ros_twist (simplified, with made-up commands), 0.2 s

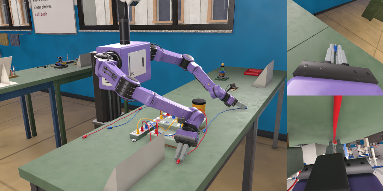R 562 -393 20, -1 -80 -60, 100 -2 0, 12. L 672 395 19, 75 43 -50, 50 -87 0, 12. Base. Camera 958 -1341 605, -49 82 -29, 86 50 -3

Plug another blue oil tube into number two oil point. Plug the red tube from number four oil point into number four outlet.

right_twist: {linear: {x: 0.001, y: -0.006, z: 0.058}, angular: {x: 0.33, y: 0.04, z: 0.05}}
right_gripper: {position: 0.000}
left_twist: {linear: {x: 0.000, y: -0.001, z: 0.057}, angular: {x: 0.00, y: 0.00, z: 0.05}}
left_gripper: {position: 0.000}
cmd_vel: {linear: {x: 0.000, y: 0.000}, angular: {z: 0.00}}
